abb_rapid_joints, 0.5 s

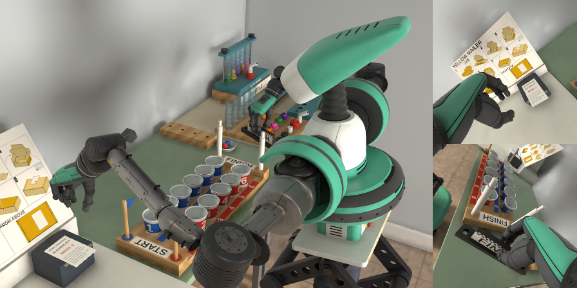R joints 26 89 -30 90 127 -68 -79, 427 -439 130, 1 1 -100, 38 93 1, 9, tips 15 33 124, 23 57 125, 6 57 125, -10 41 58, -21 41 53. L joints 91 92 -67 108 83 -68 19, 491 435 311, 5 0 -100, -100 -1 -5, 28, tips 15 -25 124, 24 -68 125, 6 -69 125, -10 -40 66, -21 -39 59. Torso joints 238. Base. Camera -240 1103 998, 42 -76 -49, -87 -50 2
T_ROB_R: MoveAbsJ [26.0,89.3,-29.5,89.6,126.8,-67.6,-79.0], vmax, fine, tool0;
T_ROB_R: g_MoveTo 8.6;
T_ROB_R: Set_thumb [15.0,33.4,123.9];
T_ROB_R: Set_index [23.4,57.0,125.2];
T_ROB_R: Set_middle [5.9,56.9,124.8];
T_ROB_R: Set_ring [-9.9,41.3,57.9];
T_ROB_R: Set_little [-21.3,40.9,52.6];
T_ROB_L: MoveAbsJ [91.4,91.6,-66.7,108.3,83.0,-68.2,18.9], vmax, fine, tool0;
T_ROB_L: g_MoveTo 28.2;
T_ROB_L: Set_thumb [14.9,-25.2,124.4];
T_ROB_L: Set_index [23.7,-68.2,125.2];
T_ROB_L: Set_middle [6.0,-68.5,125.4];
T_ROB_L: Set_ring [-9.8,-40.2,65.9];
T_ROB_L: Set_little [-21.4,-39.2,59.2];
Set_torso [238.4];
Set_base [0.0,0.0,0.0];

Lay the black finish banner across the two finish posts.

T_ROB_R: MoveAbsJ [43.6,78.2,-20.7,88.9,116.2,-95.0,-71.5], vmax, fine, tool0;
T_ROB_R: g_MoveTo 0.0;
T_ROB_R: Set_thumb [15.9,39.7,122.6];
T_ROB_R: Set_index [22.9,55.0,124.3];
T_ROB_R: Set_middle [6.5,53.9,123.0];
T_ROB_R: Set_ring [-10.5,41.0,58.3];
T_ROB_R: Set_little [-20.8,40.9,52.5];
T_ROB_L: g_MoveTo 28.1;
T_ROB_L: Set_thumb [15.0,-25.1,124.4];
T_ROB_L: Set_middle [5.9,-68.6,125.4];
T_ROB_L: Set_ring [-9.8,-40.5,65.2];
T_ROB_L: Set_little [-21.6,-39.7,58.4];
